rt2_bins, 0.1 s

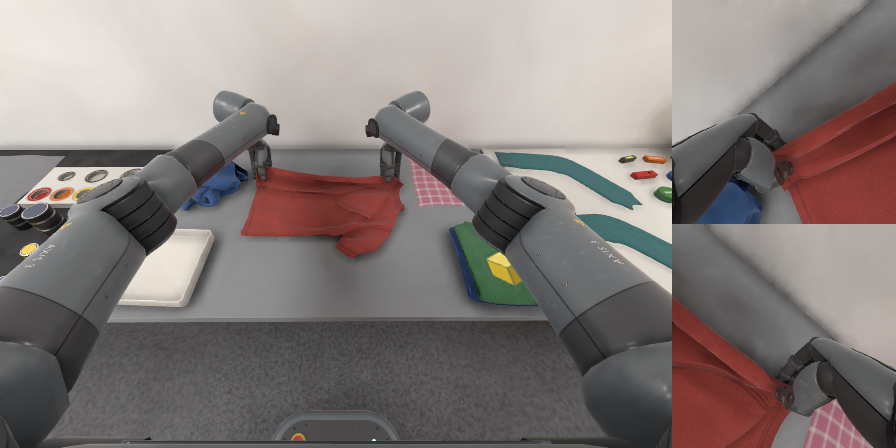R 741 -150 814, -35 -1 -94, 94 1 -35, 0, tips 16 42 122, 24 58 126, 6 58 126, -13 51 121. L 745 212 815, -33 0 -94, -94 0 33, 0, tips 18 -43 121, 25 -58 124, 6 -58 124, -13 -53 121. Base. Head 0 50. Camera 127 0 1333, 64 0 -77, 0 -100 0

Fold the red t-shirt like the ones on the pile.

0 129 128 126 128 128 128 255 126 115 134 128 136 131 128 133 130 128 131 128 129 128 126 128 128 128 255 127 134 131 128 125 130 128 126 129 128 126 128 128 128 128 128 128
